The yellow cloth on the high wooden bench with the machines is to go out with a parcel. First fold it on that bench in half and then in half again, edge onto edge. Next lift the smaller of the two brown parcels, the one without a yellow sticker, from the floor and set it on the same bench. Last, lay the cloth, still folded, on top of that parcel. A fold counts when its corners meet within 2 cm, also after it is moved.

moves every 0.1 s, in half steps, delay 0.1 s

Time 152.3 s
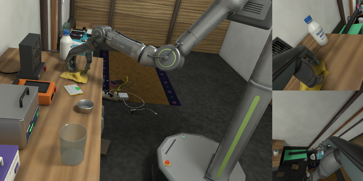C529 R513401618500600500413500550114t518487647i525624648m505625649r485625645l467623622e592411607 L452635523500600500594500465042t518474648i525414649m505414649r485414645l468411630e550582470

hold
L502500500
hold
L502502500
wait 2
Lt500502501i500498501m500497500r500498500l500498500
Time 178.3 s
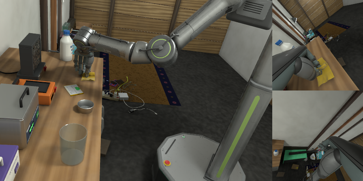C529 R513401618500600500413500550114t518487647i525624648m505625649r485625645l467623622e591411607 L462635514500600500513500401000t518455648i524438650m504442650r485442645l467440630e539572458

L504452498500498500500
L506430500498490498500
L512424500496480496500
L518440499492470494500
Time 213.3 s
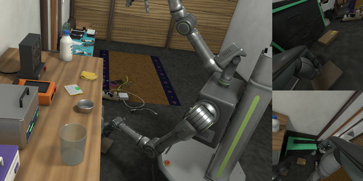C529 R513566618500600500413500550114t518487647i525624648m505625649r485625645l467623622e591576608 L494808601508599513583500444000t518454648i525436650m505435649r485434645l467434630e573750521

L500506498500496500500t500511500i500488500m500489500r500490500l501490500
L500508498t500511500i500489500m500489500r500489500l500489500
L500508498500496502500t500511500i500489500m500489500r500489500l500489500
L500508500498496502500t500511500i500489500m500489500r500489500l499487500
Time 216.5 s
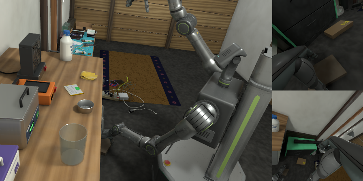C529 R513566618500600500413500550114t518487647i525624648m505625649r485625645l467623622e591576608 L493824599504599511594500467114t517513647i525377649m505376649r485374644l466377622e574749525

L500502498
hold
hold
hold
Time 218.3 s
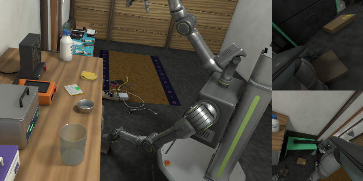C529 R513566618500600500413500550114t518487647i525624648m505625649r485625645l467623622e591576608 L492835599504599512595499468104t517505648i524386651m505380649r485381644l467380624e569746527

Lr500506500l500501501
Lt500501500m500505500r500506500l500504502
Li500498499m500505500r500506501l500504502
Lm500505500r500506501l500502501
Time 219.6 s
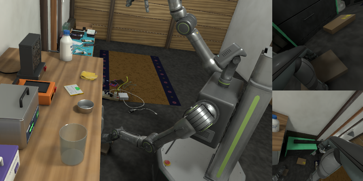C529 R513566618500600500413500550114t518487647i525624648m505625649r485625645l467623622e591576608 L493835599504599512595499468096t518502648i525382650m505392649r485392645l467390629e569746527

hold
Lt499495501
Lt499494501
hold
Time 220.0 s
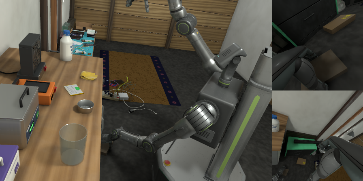C529 R513566618500600500413500550114t518487647i525624648m505625649r485625645l467623622e591576608 L493835599504599512595499468094t519501649i525385650m504393649r485392645l468390629e569746527

L500494500
L500476500
L500454500500502500500
L502428504500508500500
L504414506500514500500t498494500i500501500
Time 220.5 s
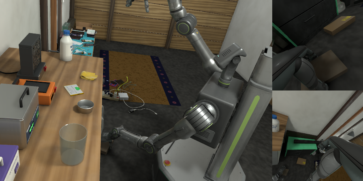C529 R513566618500600500413500550114t518487647i525624648m505625649r485625645l467623622e591576608 L493830599505599511595499468094t518501649i525385650m504393649r485392645l468390629e570747526

L506410510500522500500
L508414510500528502500
L506426512500530502500
L506444510500526500500t499493501m501507499l500501500
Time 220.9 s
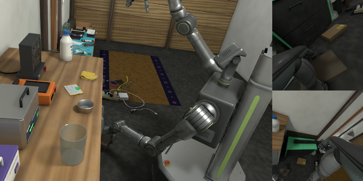C529 R513566618500600500413500550114t518487647i525624648m505625649r485625645l467623622e591576608 L493816601505599511590500456094t517501648i525386650m504393649r485392645l468390629e574749524

L504464506500516500500
hold
hold
hold
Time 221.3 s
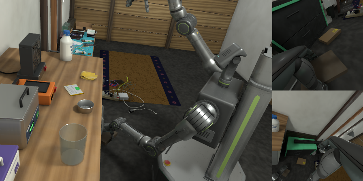C529 R513566618500600500413500550114t518487647i525624648m505625649r485625645l467623622e591576608 L494810602506599510585500448094t517501648i525386650m505393649r485393645l468391629e574750524

L500498500
hold
R504498500 L500496500
R504492500e500494500 L500490500e496492500
R504482500e500484500 L500482500e496482500
R504472498e498476500 L500472500e496472500
R504464498e498466500 L500462500e496462500
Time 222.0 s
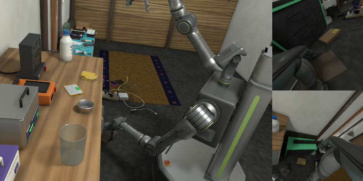C529 R513564618500600500413500550114t518487647i525624648m505625649r485625645l467623622e591575608 L494809602506599510585500448094t517501648i525386650m505393649r485393645l468391629e574749524

R502454498e502454496 L500452500e496456500
R502446500e512436488 L502442500e498450500
R504436498e535408469 L502434500e498446500
R504434498e533408469 L502434500e498446500
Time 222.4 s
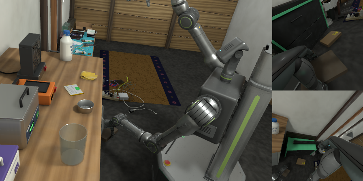C529 R513556618500600500413500550114t518487647i525624648m505625649r485625645l467623622e592567607 L494801602506599510585500448094t517501648i525386650m505393649r485393645l468391629e574742524

R504436498e521422481 L500436500t500493501m500506500e496444500
R502442500e500444500 L500442500500502500500e494442500
R500442502e498446502 L500442500e496444500
R502444500e496448502 L500442498e496444500
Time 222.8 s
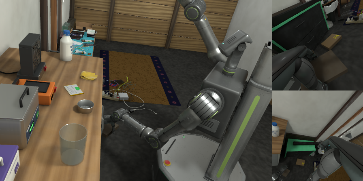C529 R513546618500600500413500550114t518487647i525624648m505625649r485625645l467623622e596552603 L494790602506599510585500447094t518501648i525386650m505393649r485393645l468391629e575732524

R504442498e500446500 L500440498e498444500
R504442498e498446502 L500440498e496444500
R504442500e498446502 L500440500e496442502
R504442500e498446502 L502440500e496442502
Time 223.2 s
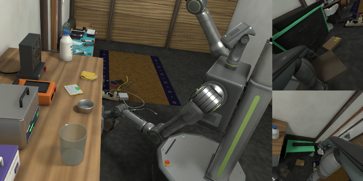C529 R513536618500600500413500550114t518487647i525624648m505625649r485625645l467623622e597543603 L494780601506599510585500447094t518501648i525386650m505393649r485393645l468391629e575723524

R504440500e498444502 L502438500e498442502
R504440498e500444500 L502438500e498442502
R504440498e500444500 L500438500e496442502
R504444498e492452506 L500442500e496442502
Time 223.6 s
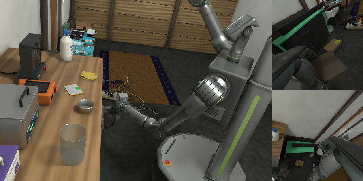C529 R513526618500600500413500550114t518487647i525624648m505625649r485625645l467623622e597533603 L494770602506599510585500447094t518501648i525386650m505393649r485393645l468391629e575713524

R504444500e494450506 L500442500e496442502
R504446500e494450506 L500442500e496442500
R504444500e498446502 L500442500e496442502
R506440498e502442498 L502438500e496442502
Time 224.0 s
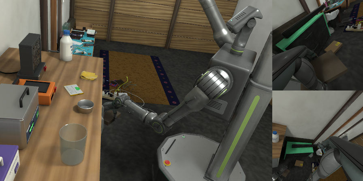C529 R513516618500600500413500550114t518487647i525624648m505625649r485625645l467623622e596523603 L494761602506599510585500447094t518501648i525386650m505393649r485393645l468391629e575703524

R504442498e498444502 L502440500e496442502
R504442498e498446502 L502438500e496442502
R504442500e496448504 L500440500e496442500
R504442500e500444502 L500440500e496442500
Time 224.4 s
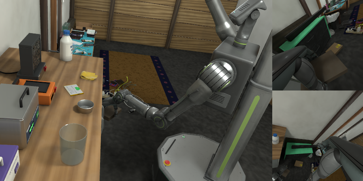C529 R513506618500600500413500550114t518487647i525624648m505625649r485625645l467623622e596513603 L494751602506599510585500447094t518501648i525386650m505393649r485393645l468391629e575693524

R506442500e498446502 L500440500e496442500
R506444498e496448504 L502442500e496442500
R506444498e496450504 L502442500e496444500
R504448500e490456508 L502444500e496444500
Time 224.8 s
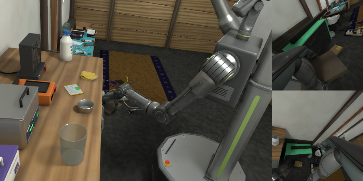C529 R513496618500600500413500550114t518487647i525624648m505625649r485625645l467623622e596503603 L494741602506599510585500447094t518501648i525386650m505393649r485393645l468391629e575683524

R504454500e471478525 L500450500e494444500
R504462500e459496537 L500458500e494448500
R504474500e467498527 L500470500e494460500
R504484500e486494512 L502480500e496474500
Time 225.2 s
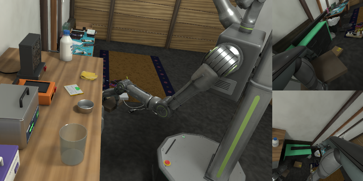C529 R513489618500600500413500550114t518487647i525624648m505625649r485625645l467623622e593498606 L494733602506599510585500447094t518501648i525386650m505393649r485393645l468391629e574674524

L502488498
hold
hold
hold
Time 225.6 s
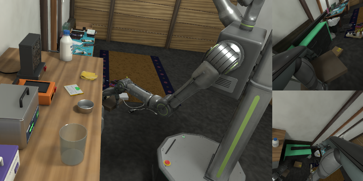C529 R513487618500600500413500550114t518487647i525624648m505625649r485625645l467623622e591498608 L494732602506599510585500447094t518501648i525386650m505393649r485393645l468391629e575671523

hold
R506496498e502496498 L500492500
R506488498e500490498 L500486500e496488502
R506480498e500480500 L502476500e496478502
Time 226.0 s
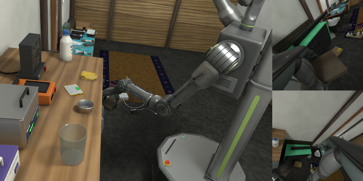C529 R513487618500600500413500550114t518487647i525624648m505625649r485625645l467623622e591497608 L494731602506599510585500447094t518501648i525386650m505393649r485393645l468391629e574671523

R506470498e500470500 L502468500e496468502
R504460498e500462500 L502458500e496458502
R504452500e502450498 L502450500e494450502
R504442500e514432486 L502440500e496446502
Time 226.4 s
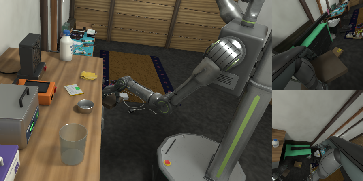C529 R513482618500600500413500550114t518487647i525624648m505625649r485625645l467623622e591493608 L494726602506599510585500447094t518501648i525386650m505393649r485393645l468391629e575667524

R506434498e537404467 L502432500e496444502
R506432498e537404467 L500430498e496444502
R506434496e523418479 L500432498e494442502
R504442498e502442498 L500440498e494440502
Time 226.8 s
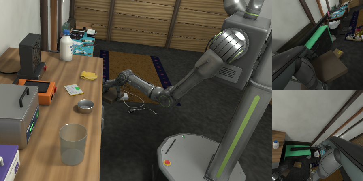C529 R513471618500600500413501550114t518487647i525624648m505625649r485625645l467623622e596479604 L494715602506599510585500447094t518501648i525386650m505393649r485393645l468391629e575658524

R502446502e494452506 L500444500e494442502
R502448502e494452506 L502444500e494442502
R504444500e496448502 L502442500e496442502
R508442498e498446502 L502440500e496442502
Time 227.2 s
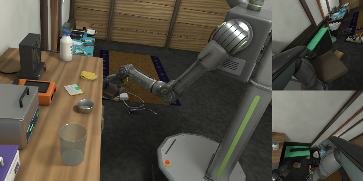C529 R513462619500600500413500550114t518487647i525624648m505625649r485625645l467623622e596468603 L494706602506599510585500447094t518501648i525386650m505393649r485393645l468391629e575648523

R508442496e500444500 L502440500e494442502
R506442498e502444498 L502440500e494442502
R504442500e500444500 L502438500e494442502
R504442500e500444500 L502438500e494440502
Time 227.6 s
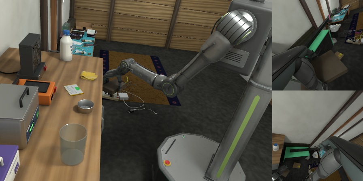C529 R513451618500600500413500550114t518487647i525624648m505625649r485625645l467623622e596458603 L494696602506599510585500447094t518501648i525386650m505393649r485393645l468391629e575638524

R506442498e498444502 L502438500e494440502
R506442498e498446502 L502438500e494440502
R506442498e496446502 L502438500e494440502
R506442498e496448504 L500440498e494440502
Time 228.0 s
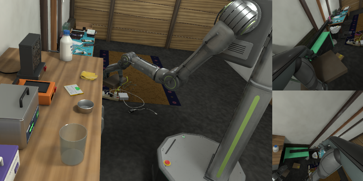C529 R513441618500600500413500550114t518487647i525624648m505625649r485625645l467623622e597448603 L494686602506599510585500447094t518501648i525386650m505393649r485393645l468391629e575628524

R506444500e494450504 L500440498e494440500
R506446500e492452506 L500442498e494442500
R506448500e492452506 L502444500e494442502
R506446498e498448502 L502442500e494444502
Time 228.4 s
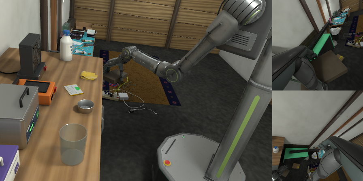C529 R513432618500600500413500550114t518487647i525624648m505625649r485625645l467623622e596438603 L494676602506599510585500447094t518501648i525386650m505393649r485393645l468391629e575619523

R506444498e500446500 L502442500e494442502
R506442498e500444500 L502438500e494442502
R506442498e496448504 L502440500e494440502
R506444498e494450506 L502440500e494440502
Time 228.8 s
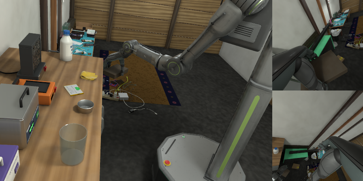C529 R513422618500600500413500550114t518487647i525624648m505625649r485625645l467623622e597429603 L494666602506599510585500447094t518501648i525386650m505393649r485393645l468391629e575609523

R506446500e492452506 L502442500e494442502
R506450500e482464515 L502446500e492442502
R506456498e463488533 L502452500e492442502
R506466498e465496531 L502462498e492452502
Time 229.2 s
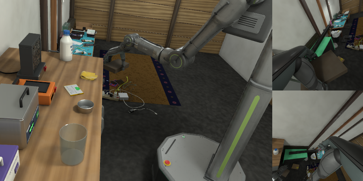C529 R513413618500600500413500550114t518487647i525624648m505625649r485625645l467623622e595420604 L494657602506599510585500447094t518501648i525386650m505393649r485393645l468391629e575599524

R506478500e477494519 L500472498e492466500
Re496490504 Le492480502
L502490500
hold
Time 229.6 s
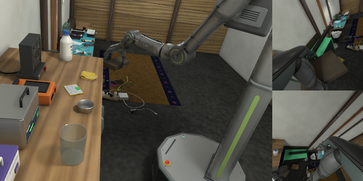C529 R513409618500600500413500550114t518487647i525624648m505625649r485625645l467623622e591419608 L494654602506599510585500447094t518501648i525386650m505393649r485393645l468391629e575593523

R508498498
hold
hold
hold
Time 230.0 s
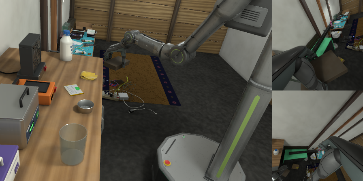C529 R513409618500600500413500550114t518487647i525624648m505625649r485625645l467623622e591419608 L494653602506599510585500447094t518501648i525386650m505393649r485393645l468391629e575593523

L502470498
L502442498500502500500
L500408498500506500500
L500390496500508500500
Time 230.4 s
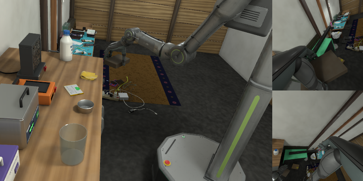C529 R513409618500600500413500550114t518487647i525624648m505625649r485625645l467623622e591419608 L494648602506599510585500447094t518501648i525386650m505393649r485393645l468391629e575593523

L498376496500508500500
L498374492500506498500
L491378478500502498500
L481392455500494498500
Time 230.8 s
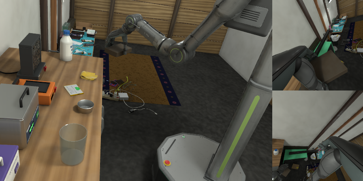C529 R513409618500600500413500550114t518487647i525624648m505625649r485625645l467623622e591419608 L493628601507599510582500443094t518501648i525386650m505393649r485393645l468391629e574592524

L466424427500482500500
L455458403500472500500
L447484388500464498500
L443496386500462498500
